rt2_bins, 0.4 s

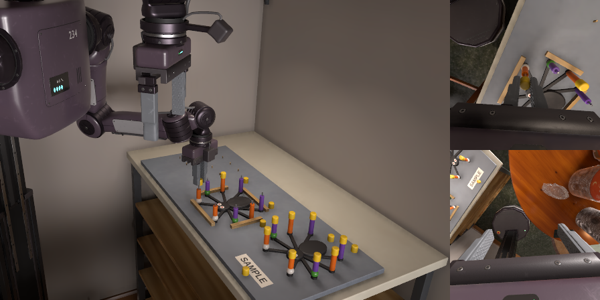R 454 -234 498, 0 0 -100, 0 -100 0, 110. L 354 308 103, 0 1 -100, 42 91 1, 16. Base. Camera 694 -865 745, -20 89 -40, 97 24 4

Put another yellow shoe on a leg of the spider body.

0 128 128 128 128 128 128 0 125 129 119 128 128 128 255 128 128 128
